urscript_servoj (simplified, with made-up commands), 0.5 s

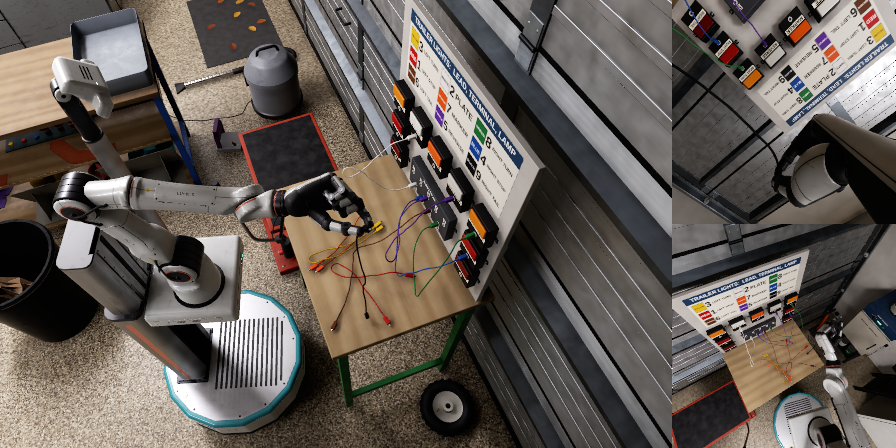R joints 3 -30 132 -165 26 54, 592 -120 615, 64 -74 21, 76 65 -1, 0, tips 22 52 176, 23 81 178, 10 64 88, -14 61 79, -31 59 72. Torso joints 578. Base. Camera 557 -707 1564, -2 53 -85, 100 -5 -5
servoj([0.0537, -0.5316, 2.3093, -2.8762, 0.4613, 0.9391])
rq_move(255)
set_thumb([0.022, 0.052, 0.176])
set_index([0.023, 0.081, 0.178])
set_middle([0.010, 0.064, 0.088])
set_ring([-0.014, 0.061, 0.079])
set_little([-0.031, 0.059, 0.072])
set_torso([0.578])
set_base([0.000, 0.000, 0.0000])

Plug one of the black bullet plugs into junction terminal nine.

servoj([0.0492, -0.5260, 2.3259, -2.8602, 0.4872, 0.9135])
set_thumb([0.023, 0.060, 0.174])
set_index([0.024, 0.072, 0.175])
set_middle([0.010, 0.064, 0.089])
set_little([-0.031, 0.059, 0.071])
